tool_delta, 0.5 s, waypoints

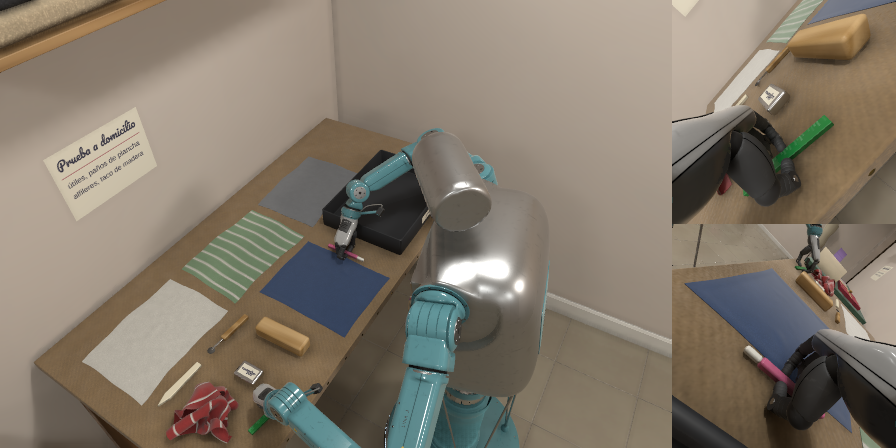R -31 1208 1156, 0 100 0, -55 0 -83, 2, tips 18 34 106, 19 57 108, 6 44 65. L -228 1210 615, 0 100 0, 75 0 -66, 4, tips 18 -33 106, 19 -60 108, 6 -44 65. Base. Camera 2006, -4 68 74, 100 6 0

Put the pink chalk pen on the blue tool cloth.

R500500480500500500498t500503499i501495498m500500500 L500500480500500500497t500499499i501504498m500500500 B500500500
